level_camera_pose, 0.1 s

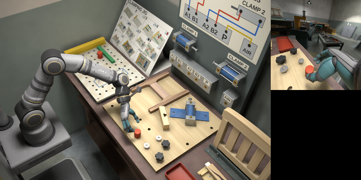R -3 988 742, 55 80 -26, -43 0 -90, 44, tips 12 11 104, 17 68 106, 3 67 106. Base. Camera 1078, 0 71 70, 100 0 0
R499747436555580474457500410044t500500500i500500500m500500500 B500500500

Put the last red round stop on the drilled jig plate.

R501750433555580474457500410044
